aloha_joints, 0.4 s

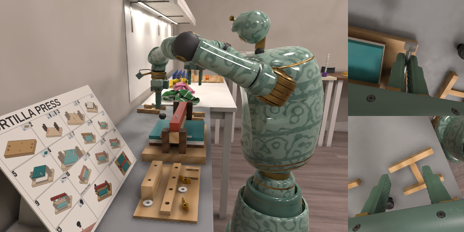R joints 142 65 -105 127 -106 119 -53, 393 -279 182, 1 0 -100, -96 29 -1, 50. L joints 130 7 -113 81 -89 91 38, 537 7 124, 2 0 -100, 1 -100 0, 6. Torso joints 225. Base. Camera 311 1071 397, 14 -95 -29, -99 -14 -1
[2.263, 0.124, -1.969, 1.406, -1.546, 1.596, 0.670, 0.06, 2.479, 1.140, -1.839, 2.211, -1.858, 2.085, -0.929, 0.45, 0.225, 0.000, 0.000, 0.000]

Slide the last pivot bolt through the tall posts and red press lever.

[2.272, 0.140, -1.959, 1.465, -1.549, 1.585, 0.716, 0.00, 2.479, 1.141, -1.839, 2.211, -1.858, 2.085, -0.929, 0.45, 0.225, 0.000, 0.000, 0.000]
